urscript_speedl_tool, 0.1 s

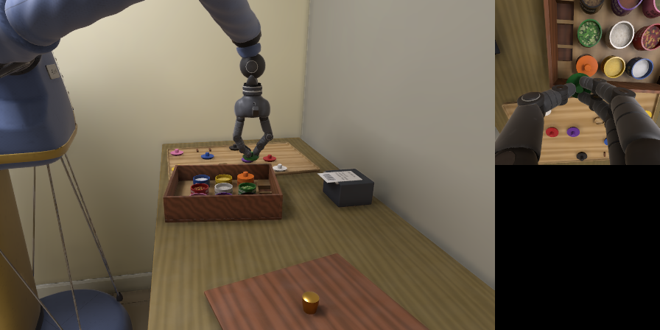R 17 342 1092, 0 100 1, -100 0 -5, 4, tips 0 -14 176, 15 12 177, -15 12 177. Base. Camera 475, 0 34 94, 100 -1 0

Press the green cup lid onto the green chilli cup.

speedl(in_tool([0.219, 0.031, 0.010, 0.00, 0.00, 0.00]), a=5)
rq_move(255)
set_thumb([0.000, 0.000, 0.000])
set_index([0.000, 0.000, 0.000])
set_middle([0.000, 0.000, 0.000])
set_base([0.000, 0.000, 0.00])
